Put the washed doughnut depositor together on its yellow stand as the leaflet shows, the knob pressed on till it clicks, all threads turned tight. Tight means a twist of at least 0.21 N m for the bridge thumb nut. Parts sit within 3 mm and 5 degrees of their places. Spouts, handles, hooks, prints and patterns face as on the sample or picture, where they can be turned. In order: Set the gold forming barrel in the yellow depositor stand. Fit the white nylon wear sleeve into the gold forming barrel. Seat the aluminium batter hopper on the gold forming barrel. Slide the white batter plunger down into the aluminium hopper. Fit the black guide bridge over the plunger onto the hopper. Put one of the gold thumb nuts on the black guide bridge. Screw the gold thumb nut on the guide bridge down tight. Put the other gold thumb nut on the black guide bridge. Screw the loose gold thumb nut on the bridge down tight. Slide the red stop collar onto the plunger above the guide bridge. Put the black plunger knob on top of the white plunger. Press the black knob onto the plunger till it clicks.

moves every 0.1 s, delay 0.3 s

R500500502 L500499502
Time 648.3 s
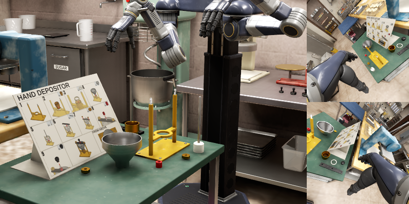C516 R469578751500600500431500427096t515488623i521606624m504606625r487607622l472604602e525591775 L557554692500600500569500572096t515512623i521394624m504394625r487393622l472396602e640547713

hold
Li501500500r500511501l500502501
Li502500500m501500500r500542494l502524507
R500499501 Li502500500m502500500r502563467l506554496
Lr503550448l507560468
Ll505537455
Ll501510465
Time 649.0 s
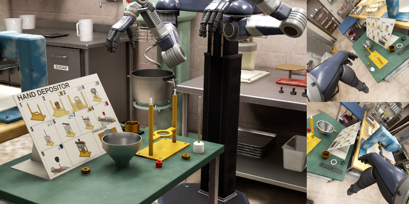C516 R469578751500600500431500427096t515488623i521606624m504606625r487607622l472604602e525591775 L557554692500600500569500572096t515512623i523395624m505394625r488439613l474424609e640547713

Ll500500486
Lr500499495l500499494
R500499502
R498496502499500501500
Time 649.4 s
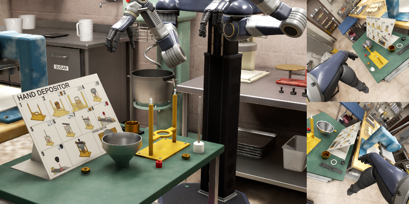C516 R469578751500600500431500427096t515488623i521606624m504606625r487607622l472604602e525591775 L557554692500600500569500572096t515512623i523394624m506394625r490461571l478461564e640547713

R495492502497501502500e494500499
R493486501495501504500e489500499
R491481501494501506500e485499499
R489475502493501507500e481497498
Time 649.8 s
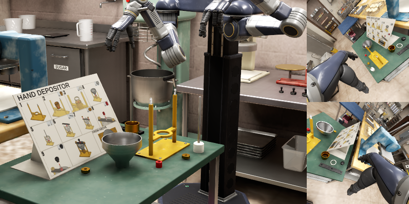C516 R469577751499600499431499428096t515488623i521606624m504606625r487607622l472604602e525590775 L557554692500600500569500572096t515512623i523394624m506394625r490460566l479461560e640547713

R487471503492502509500e478495498
R487467504491502511500e473497500
R487464505491501513500e470497501
R488461506491501514500e466495503
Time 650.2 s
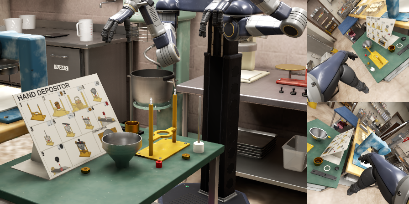C516 R463566750487599489430483430096t515488623i521606624m504606625r487607622l472604602e516589774 L557554692500600500569500572096t515512623i523394624m506394625r490460566l479461560e640547713

R490460507492500516500e462494505
R493460508493500517500e459494508
R496462508494500518500e458494511
R499465508496499519500e457493515
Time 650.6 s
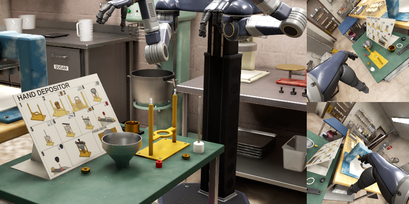C516 R457549752466591477436460434096t515488623i521606624m504606625r487607622l472604602e501587776 L557554692500600500569500572096t515512623i523394624m506394625r490460566l479461560e640547713

R502470507499498520500e454493520
R503476505501498520500e455491524
R504484502504497519500e454490529
R503493498507496517500e453490535
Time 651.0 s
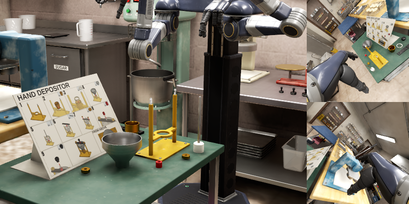C516 R456535754445579472449442437096t515488623i521606624m504606625r487607622l472604602e487584780 L557554692500600500569500572096t515512623i523394624m506394625r490460566l479461560e640547713

R499503496508495513500e457487540
R495511495509495507500e460486543
R491519495510495502500e464485546
R487526497509495496500e468483551
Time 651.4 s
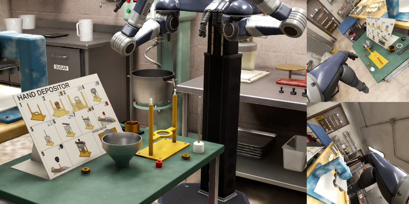C516 R456530753425562475471437428096t515488623i521606624m504606625r487607622l472604602e462578797 L557554692500600500569500572096t515512623i523394624m506394625r490460566l479461560e640547713

R485530501508496490500e474485550
R484533506508497486500e481485548
R485534510507499483500e484484550
R486535514506501481500e489485548
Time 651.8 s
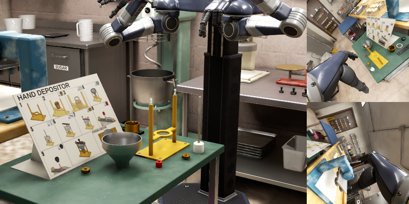C516 R451541751429568480474449418096t515488623i521606624m504606625r487607622l472604602e449571818 L557554693500600500569500572096t515512623i523394624m506394625r490460566l479461560e640547713

R488534518505503480500e493488545
R490533521505505479500e497487541
R491530522504507479500e499486541
R493527523503508480500e501487537
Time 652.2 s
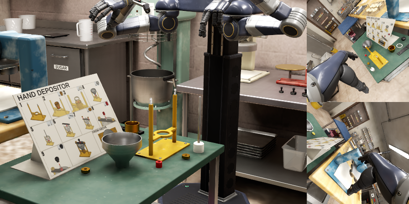C516 R446557757450586488461466415096t515488623i521606624m504606625r487607622l472604602e443564839 L557554693500600500569500573096t515512623i523394624m506394625r490460566l479461560e640547713

R496524523502508482500e503491531
R498520521502508484500e505492527
R498516518501508485500e505490524
R499513516500508487500e505493519
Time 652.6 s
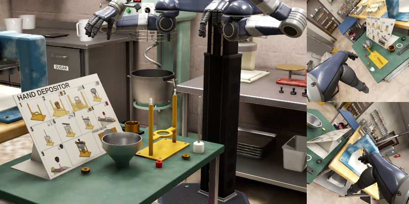C516 R443569766474596497445482418096t515488623i521606624m504606625r487607622l472604602e444560852 L557554693500600500569500572096t515512623i523394624m506394625r490460566l479461560e640547713

R500509513500506490500e504496515
R500506510500504493500e503497511
R500504507500503496500e503495506
Re501498503
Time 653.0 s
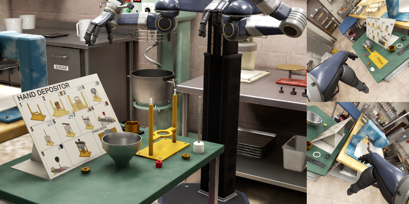C516 R444576774496600500433497426096t515488623i521606624m504606625r487607622l472604602e446556864 L557554693500600500569500572096t515512623i523394624m506394625r490460566l479461560e640547713

hold
R501498500500500500500
R501500501
hold
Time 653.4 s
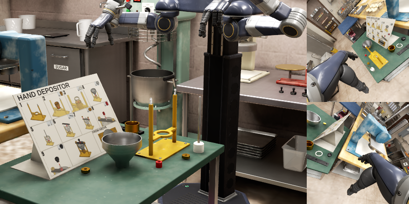C516 R444577775500600500431499428096t515488623i521606624m504606625r487607622l472604602e447555866 L557554693500600500569500572096t515512623i523394624m506394625r490460566l479461560e640547713

hold
hold
R501499502
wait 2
L500501501t500499500i501502501m500501500
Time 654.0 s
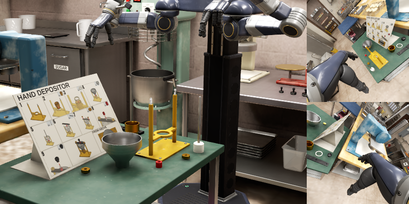C516 R444577775500600500431500428096t515488623i521606624m504606625r487607622l472604602e447555866 L557554693500600500569500572096t515512623i523394624m506394625r490460566l479461560e640547713

L495506501500498500500t500491501i500512501m500509500
L488513502500496500500t500488501i500513501m500512500
L478522503500493500500t500493501i500504500m500511500
L471529504500491500500t500496500i500502500m500505500
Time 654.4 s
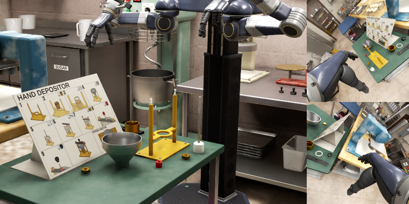C516 R444577775500600500431500428096t515488623i521606624m504606625r487607622l472604602e447555866 L556555693500600500569500573096t515511623i524396625m506395625r490460566l479461560e640547713

L467534504499490500500t500496501i500503500
L466536504499489500500t500481501i500511501m500508500r500500498l500500498e470502482
L466536504500489501500t500496500i500501500m500502500r500500499l501500500e464507481
L466536504500489501500t501484499i500506500m500509499r500500498l500500498e461511481
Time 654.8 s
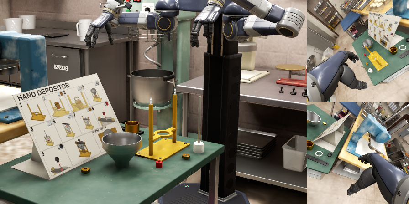C516 R444577775500600500431500428096t515488623i521606624m504606625r487607622l472604602e447555866 L544568694501600500558500581078t515500625i523407626m506407625r490460566l479461560e632547707

L465537504500489500500t500509499i500495499m500496500r500500501l500500501e458501485
L465536504499489500500e457497488
L466536504499489500500e454503490
L466536504500489501500e453510492
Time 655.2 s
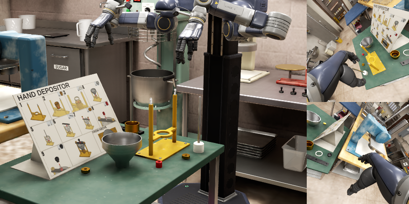C516 R444577775500600500431500428096t515488623i521606624m504606625r487607622l472604602e447555866 L529584695500600501544499590060t516487625i523413626m506413625r490460565l479461558e615549700

L466536504500489501500
L466536504500489500500
L466537503499488500500
L466536503499487501500e451517506
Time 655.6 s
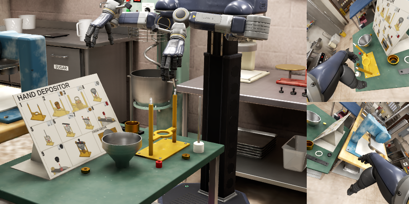C516 R444577775500600500431500428096t515488623i521606624m504606625r487607622l472604602e447555867 L515598696500600500531500595076t515499625i523408625m506408625r490460566l479461560e601550697

L468535504500485501500
L470532504500484500500
L473531503500486500500
L474532503500490500500
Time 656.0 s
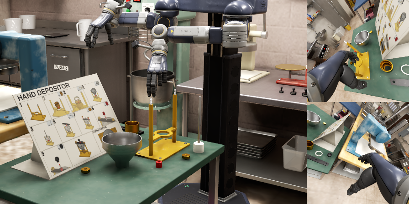C516 R444577775500600500431500428096t515488623i521606624m504606625r487607622l472604602e447555867 L498616698500600500509500600077t515499624i523407625m506407625r490460566l479461560e575560699

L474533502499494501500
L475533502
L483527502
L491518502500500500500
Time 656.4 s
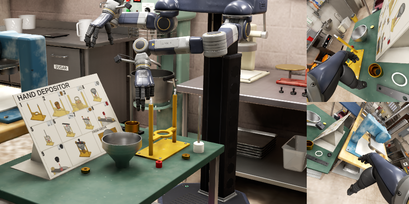C516 R444577775500600500431500428096t515488623i521606624m504606625r487607622l472604602e447555867 L486631699501600500493500600077t515499624i523407625m506407625r490460566l479461560e559569706

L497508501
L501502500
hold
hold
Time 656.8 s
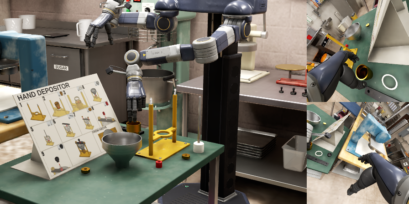C516 R443577776500600500431500428096t515488623i521606624m504606625r487607622l472604602e447555867 L480640700501600500492500600077t515499624i523407625m506407625r490460566l479461560e553574710

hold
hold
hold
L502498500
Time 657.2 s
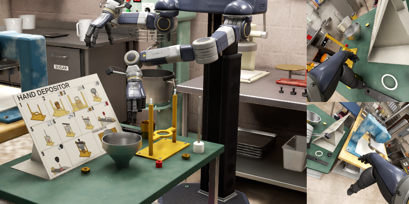C516 R444577776500600500431500428096t515488623i521606624m504606625r487607622l472604602e447555867 L480640699501600500492500600077t515499624i523407625m506407625r490460566l479461560e553574710

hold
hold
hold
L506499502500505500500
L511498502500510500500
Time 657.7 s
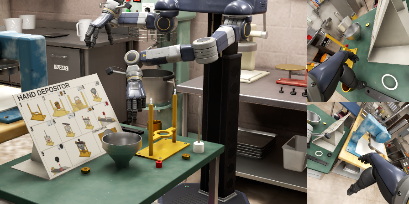C516 R444577776500600500431500428096t515488623i521606624m504606625r487607622l472604602e447555867 L480639699500600500492500600077t515499624i523407625m506407625r490460566l479461560e554574710

L514497502500514501500
L516497502500517501500
L516498503501517500500e526494487
L515498503501517500500
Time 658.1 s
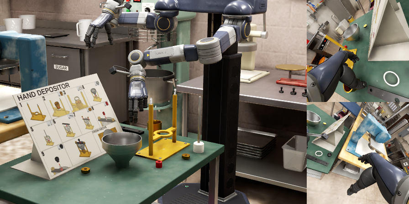C516 R443577776500600500431500428096t515488623i521606624m504606625r487607622l472604602e447555867 L484639700500600500505500600077t515499624i523407625m506407625r490460566l479461560e560574706

L514498503500517500500
L513498503500517500500
L513499502500517500500
L512499502500517501500e526494493
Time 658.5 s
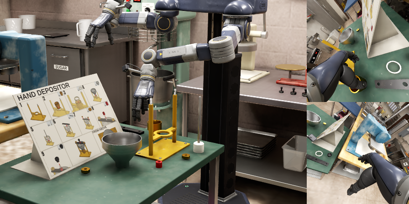C516 R444577775500600500431500428096t515488623i521606624m504606625r487607622l472604602e447555867 L490638701500600500531500595077t515499624i523407625m506407625r490460566l479461560e571572701

L511499502500517501500e524492494
L511499502500516500500
L513499503501514500500
L516500503501511500500
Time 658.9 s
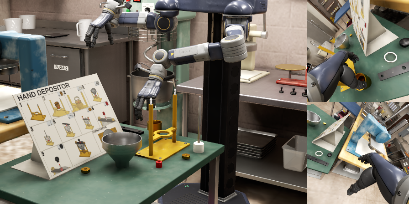C516 R444577775500600500431500428096t515488623i521606624m504606625r487607622l472604602e447555867 L494638702499600500552500586077t515499624i523407625m506407625r490460566l479461560e580570698

L517503503500507500500
L514505503500504500500
L508504502
hold
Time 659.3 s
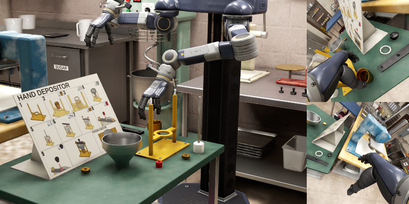C516 R444577775500600500431500428096t515488623i521606624m504606625r487607622l472604602e447555867 L501638703500600500568500574077t515499624i523407625m506407625r490460566l479461560e592568696

hold
hold
L502504500t500497500i500502500m500502500
L503509500t500488501i500506501m500506500r500500498l500500498
L502512500499500500500t500495500i500503500m500502500r499500500l501500500
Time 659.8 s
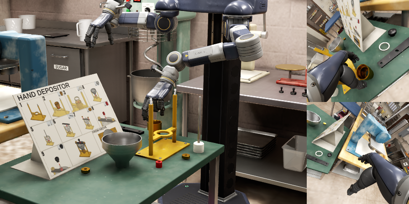C516 R444577775500600500431500428096t515488623i521606624m504606625r487607622l472604602e447555867 L503640704500600501569500572077t515499624i523407625m506407625r490460566l479461560e594569696

L501514500t500502500i500499500m500499500e497506501
L501515500r500500501l500500501e497506501
L501514500e498507501
L501510501
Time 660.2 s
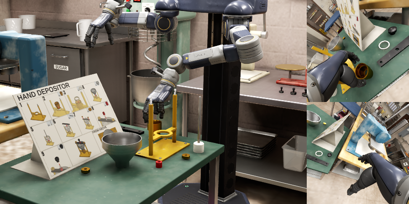C516 R444577775500600500431500428096t515488623i521606624m504606625r487607622l472604602e447555867 L503643703500600500569500572065t515491625i523412626m506411625r490460565l479461559e594571697

L501507500
hold
hold
hold
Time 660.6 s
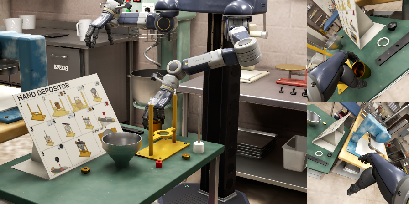C516 R444577775500600500431500428096t515488623i521606624m504606625r487607622l472604602e447556867 L503649703500600500569500572073t515496625i523409626m506409625r490460566l478461560e593574697

Lt500494500i500508500m500508500
Lt500490500i500511500m500512500
Lt500490500i500511500m500512500
Lt500491500i500504500m500505500
Lt500501500i500500499m500501500
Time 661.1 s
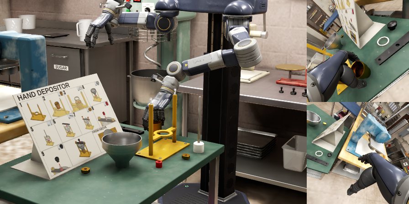C516 R444577775500600500431500428096t515488623i521606624m504606625r487607622l472604602e447555867 L503650703500600500569500572065t515494625i523414626m506413625r490460566l478461560e593575697

Lt500492499i500504500m500504499r500500499l500500499
Lt501482497i499510499m500510497r500500497l501500497
Lt501475496i499513499m500513497
Lr500500497l501499497
Lt502473495i499515498m500515497r500500497
Li499514498r500500497l500500498
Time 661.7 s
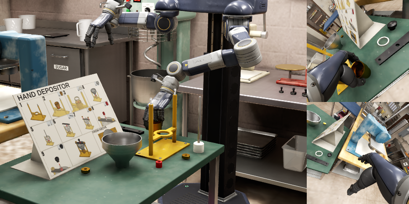C516 R444577775500600500431500428096t515488623i521606624m504606625r487607622l472604602e447555867 L503650703500600500569500572053t515488624i524420625m506420625r490460564l479461558e593575697

Lr500500497l500500498
Lr500500497l500500498
L501497501
L501492501r500499498l500499498
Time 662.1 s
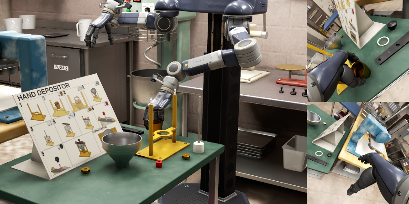C516 R444577775500600500431500428096t515488623i521606624m504606625r487607622l472604602e447555867 L503650703500600500569500572052t515488625i524421625m506421625r490460561l479460555e593575697

L500486500
L500481500500501500500
L500473499500502500500r499499499l500499499e503482497
L498464495500504500500e503475497
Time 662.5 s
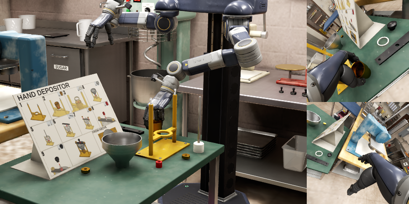C516 R444577775500600500431500428096t515488623i521606624m504606625r487607622l472604602e447555867 L503648703500600500569500572052t515488625i524421625m506421625r490460558l478459552e593573697

L496463490500506500500e504475498
L494468487500509500500r500498499e504479499
L492477483500512500500e505482499
L490484479501514500500e504487499
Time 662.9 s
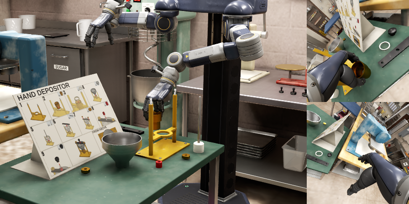C516 R444577775500600500431500428096t515488623i521606624m504606625r487607622l472604602e447555867 L503638702500600500571500570052t515488625i524421625m506421625r490459557l478458551e595567696

Re500498499 L490487476501515501500e502492500
Re500499500 L491490473500515501500e501497500
Re500499499 L496492471499516501500e502502500
L501491471499517501500
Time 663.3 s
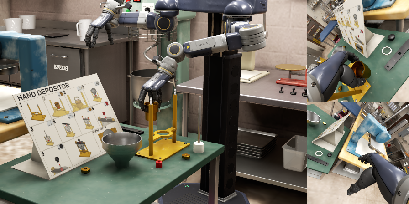C516 R444577775500600500431500428096t515488623i521606624m504606625r487607622l472604602e447555867 L499628695501600500582499557052t515488625i524421625m506421625r490457556l478458551e597559696

L509492472500517501500
L516493474500517500500
L520493478500516500500
L521493482499515500500
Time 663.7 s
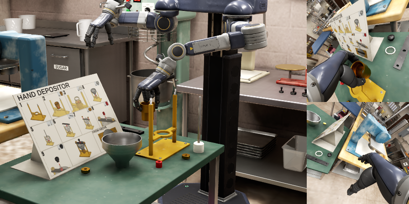C516 R444577775500600500431500428096t515488623i521606624m504606625r487607622l472604602e447555867 L497624681500600500594500533052t515488625i524421625m506421625r490457556l478458551e600561696

L520496485499515500500e507511502
L518498487500514500500e502508501
L515502489500510500500e501508501
L512507491500506500500e500508501
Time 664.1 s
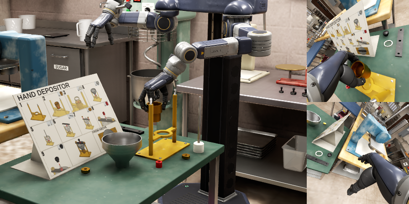C516 R444577775500600500431500428096t515488623i521606624m504606625r487607622l472604602e447555867 L504622672500600501599500513052t515488625i524421625m506421625r490457556l478458551e604566697

L508507495
L504503499
hold
hold
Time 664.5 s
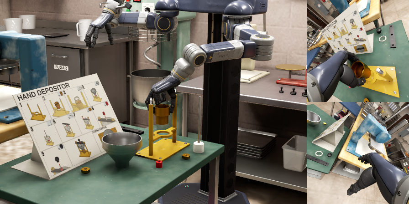C516 R444577775500600500431500428096t515488623i521606624m504606625r487607622l472604602e447555867 L510624666500600501600500498052t515488625i524421625m506421625r490457556l478458551e606570697

hold
hold
hold
hold
hold
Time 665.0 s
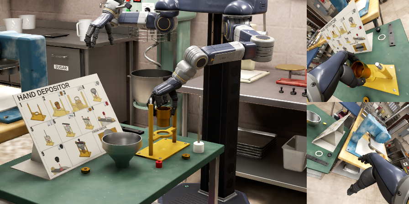C516 R444577775500600500431500428096t515488623i521606624m504606625r487607622l472604602e447555867 L511625666500600501600500498052t515488625i524421625m506421625r490457556l478458551e606570698

L500502501
L500507501
L500511501
L500512501
L501510501
L501507501
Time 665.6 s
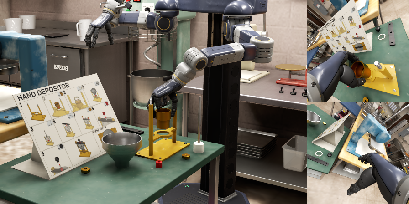C516 R444577775500600500431500428096t515488623i521606624m504606625r487607622l472604602e447555867 L511627666500600501600500498052t515488625i524421625m506421625r490457556l478458551e605571698

L501506501
L500506501
L500508501
L501510502
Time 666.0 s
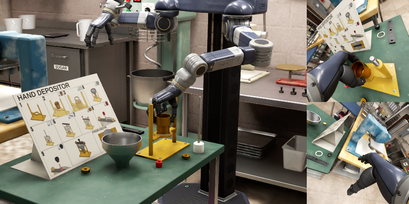C516 R444577775500600500431500428096t515488623i521606624m504606625r487607622l472604602e447555867 L511632666500600501600500498052t515488625i524421625m506421625r490457556l478458551e605574698

L501511502e498504501
L501511501e496503500
L500509501
L500506501
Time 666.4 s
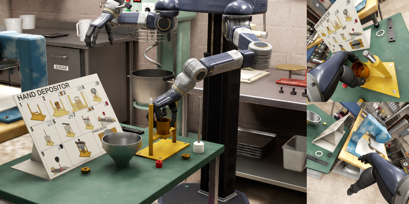C516 R444577775500600500431500428096t515488623i521606624m504606625r487607622l472604602e447555867 L511637666500600501600500498052t515488625i524421625m506421625r490457556l478458551e604577699

hold
hold
L501498501
hold
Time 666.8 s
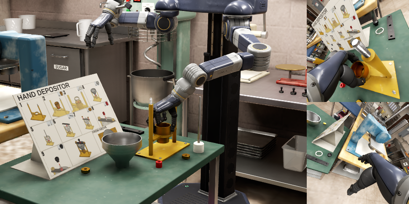C516 R444577775500600500431500428096t515488623i521606624m504606625r487607622l472604602e447555867 L511641666500600501600500498052t515488625i524421625m506421625r490457556l478458551e604579699

L501499501t502479497i498510499m500510498
Lt501493500i499503500m500504500
Lt500501500i500499500m500499500
Lt500502500i501498500m500498500
Lt500503500i500497500m500497500
R501499501 Lt500504500i500496500m500496500
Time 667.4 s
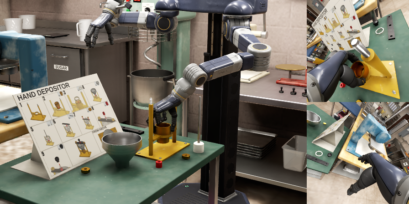C516 R444577775500600500431500428096t515488623i521606624m504606625r487607622l472604602e447555867 L511641666500600501600500498057t516490625i524419626m506419626r490457556l478458551e604579699

Lt500508500i500491500m500491500r500502503l501502502
Lt499505500r500502506l500501503
Lr500501504l501502506
Lr500500502
Lr500500502l500500503
L501494501l500500502
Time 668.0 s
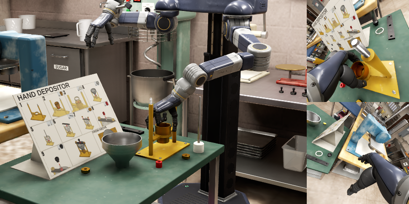C516 R444577775500600500431500428096t515488623i521606624m504606625r487607622l472604602e447555867 L511641666500600501600500498072t515497625i524410626m506411626r490459560l478460554e604579699

L501488501i499500500r500500502l500500502
L501484501r500500502
L500483501r500500502
L500484501r500500502
